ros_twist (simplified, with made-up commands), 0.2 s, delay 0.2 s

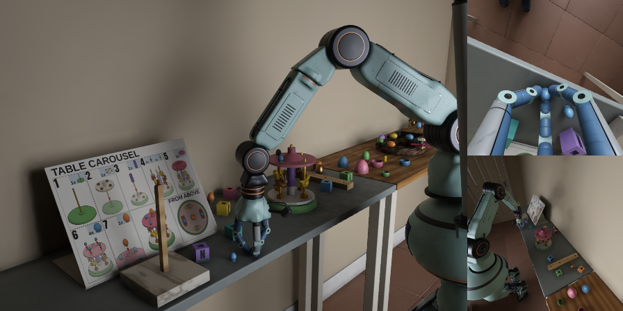R 394 338 817, 0 1 -100, 33 94 0, 13, tips 0 -14 146, 13 7 146, -12 8 146. Base. Camera -99 1247 1354, 50 -83 -26, -86 -51 -2

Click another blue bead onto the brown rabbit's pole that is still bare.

twist: {linear: {x: 0.000, y: 0.000, z: 0.050}, angular: {x: 0.00, y: 0.00, z: 0.00}}
gripper: {position: 0.000}
thumb: {thumb_x: 0.000, thumb_y: 0.000, thumb_z: 0.000}
index: {index_x: 0.000, index_y: 0.000, index_z: 0.000}
middle: {middle_x: 0.000, middle_y: 0.000, middle_z: 0.000}
cmd_vel: {linear: {x: 0.000, y: 0.000}, angular: {z: 0.00}}
